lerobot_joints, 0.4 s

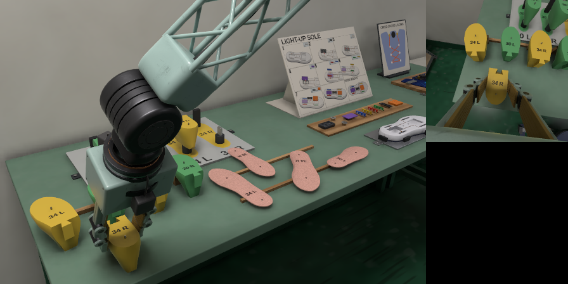R joints 24 48 85 -37 41 92, 845 -506 68, 1 -44 -90, -100 -2 0, 60. Torso joints 27. Camera 1027 97 570, -49 -75 -45, -83 55 0
{"j1.pos": 23.8, "j2.pos": 47.7, "j3.pos": 85.2, "j4.pos": -36.8, "j5.pos": 41.4, "j6.pos": 91.9, "grip.pos": 34, "t1.pos": 27.1}

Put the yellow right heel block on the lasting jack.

{"j1.pos": 24.3, "j2.pos": 45.3, "j3.pos": 84.6, "j4.pos": -34.9, "j5.pos": 43.8, "j6.pos": 88.8, "grip.pos": 28, "t1.pos": 27.2}
